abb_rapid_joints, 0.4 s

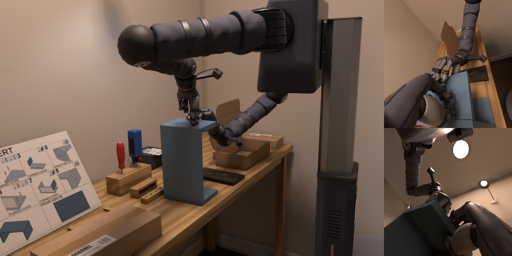R joints 21 37 -72 86 20 67 7, 387 -6 273, 40 92 0, -14 6 99, 9, tips 16 33 124, 22 59 125, 4 57 125, -12 54 122, -28 54 109. L joints 85 49 -106 134 58 -43 26, 355 55 295, 0 0 -100, -35 94 0, 6, tips 15 -33 124, 24 -52 126, 6 -55 125, -10 -42 59, -21 -41 53. Torso joints 846. Base. Camera -181 1200 569, 42 -88 -23, -91 -42 -4
T_ROB_R: MoveAbsJ [20.8,36.7,-71.7,86.4,19.5,66.8,6.9], vmax, fine, tool0;
T_ROB_R: g_MoveTo 9.4;
T_ROB_R: Set_thumb [16.2,33.2,123.8];
T_ROB_R: Set_index [22.1,58.6,125.5];
T_ROB_R: Set_middle [4.0,56.7,125.2];
T_ROB_R: Set_ring [-11.6,54.5,121.6];
T_ROB_R: Set_little [-27.6,54.3,109.4];
T_ROB_L: MoveAbsJ [84.8,48.7,-106.5,133.8,57.6,-43.1,25.7], vmax, fine, tool0;
T_ROB_L: g_MoveTo 5.6;
T_ROB_L: Set_thumb [14.7,-32.8,124.4];
T_ROB_L: Set_index [24.1,-51.6,126.0];
T_ROB_L: Set_middle [5.8,-55.2,125.4];
T_ROB_L: Set_ring [-10.1,-42.0,58.8];
T_ROB_L: Set_little [-21.5,-40.6,52.9];
Set_torso [846.0];
Set_base [0.0,0.0,0.0];

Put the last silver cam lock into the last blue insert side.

T_ROB_R: MoveAbsJ [20.9,36.7,-71.7,86.3,19.5,66.5,6.8], vmax, fine, tool0;
T_ROB_R: g_MoveTo 0.0;
T_ROB_R: Set_thumb [12.6,70.4,103.8];
T_ROB_R: Set_index [19.5,34.9,114.5];
T_ROB_R: Set_middle [4.4,45.9,119.5];
T_ROB_R: Set_ring [-10.8,46.6,117.7];
T_ROB_R: Set_little [-27.5,54.2,109.4];
T_ROB_L: MoveAbsJ [84.9,48.8,-106.5,133.7,58.0,-43.1,25.3], vmax, fine, tool0;
T_ROB_L: g_MoveTo 4.0;
T_ROB_L: Set_thumb [14.6,-33.5,124.3];
T_ROB_L: Set_index [23.9,-50.8,125.8];
T_ROB_L: Set_middle [5.9,-54.3,125.3];
T_ROB_L: Set_ring [-10.0,-41.3,59.7];
T_ROB_L: Set_little [-21.5,-40.0,53.8];
